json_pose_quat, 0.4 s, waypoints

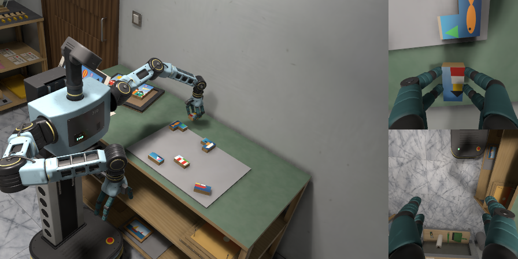R 461 -191 290, 0 0 -100, 0 100 0, 112, tips 19 -66 131, 19 66 131, -19 66 131, -19 -66 131. L 198 755 75, 1 1 -100, -98 20 -1, 34, tips 18 25 131, 19 -25 131, -19 -26 131, -19 25 131. Base. Camera 1062 -827 1301, -38 71 -59, 82 56 15
{"right": {"position": [0.461, -0.191, 0.290], "rotation": [0.001, 0.000, -1.000, 0.000], "gripper": 0.112, "thumb": [0.019, -0.066, 0.131], "index": [0.019, 0.066, 0.131], "middle": [-0.019, 0.066, 0.131], "ring": [-0.019, -0.066, 0.131]}, "left": {"position": [0.198, 0.755, 0.075], "rotation": [0.008, -0.631, 0.776, 0.001], "gripper": 0.034, "thumb": [0.018, 0.025, 0.131], "index": [0.019, -0.025, 0.131], "middle": [-0.019, -0.026, 0.131], "ring": [-0.019, 0.025, 0.131]}, "base": [0.000, 0.000, 0.000]}

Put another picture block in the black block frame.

{"left": {"position": [0.156, 0.785, 0.071], "rotation": [0.008, -0.766, 0.642, 0.005], "gripper": 0.019, "thumb": [0.018, 0.016, 0.129], "index": [0.019, -0.010, 0.127], "middle": [-0.019, -0.011, 0.127], "ring": [-0.019, 0.011, 0.127]}}
